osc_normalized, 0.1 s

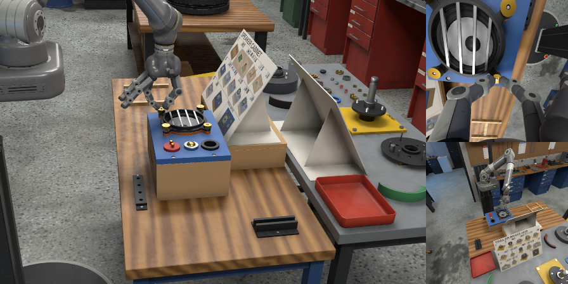R 463 107 993, -5 0 -100, -100 -1 5, 6, tips 0 -15 175, 30 124 157, 0 14 178, -30 124 157. Base. Camera 168 -1448 1694, 26 84 -47, 96 -27 5

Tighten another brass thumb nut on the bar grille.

[0.000, 0.004, 0.046, 0.000, 0.000, 0.000, 0.84, 0.000, -0.030, 0.004, 0.000, 0.000, 0.000, 0.000, 0.029, -0.004, 0.000, 0.000, 0.000, 0.000, 0.000, 0.000]
